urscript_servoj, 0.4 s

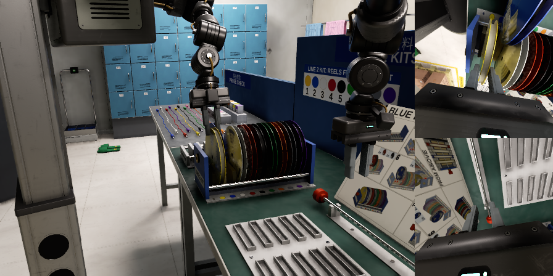R joints 84 48 -119 92 -56 -6 58, 489 -396 139, 0 0 -100, -97 24 0, 26. L joints 83 4 -120 113 -43 -18 87, 335 -31 174, -8 -33 -94, 97 -24 0, 20. Torso joints 924. Base. Camera -99 -819 413, 45 85 -28, 88 -47 -3
servoj([1.4590, 0.8318, -2.0850, 1.6093, -0.9727, -0.0999, 1.0094]) # right
rq_move(194) # right
servoj([1.4539, 0.0637, -2.0900, 1.9785, -0.7563, -0.3138, 1.5198]) # left
rq_move(208) # left
set_torso([0.924])
set_base([0.000, 0.000, 0.0000])

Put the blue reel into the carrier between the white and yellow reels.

servoj([1.3040, 0.7621, -2.0845, 1.4418, -0.8524, -0.1110, 0.9328]) # right
servoj([1.5870, 0.2275, -2.0403, 2.1087, -0.7974, -0.2136, 1.5122]) # left
set_base([0.000, 0.000, 0.0001])
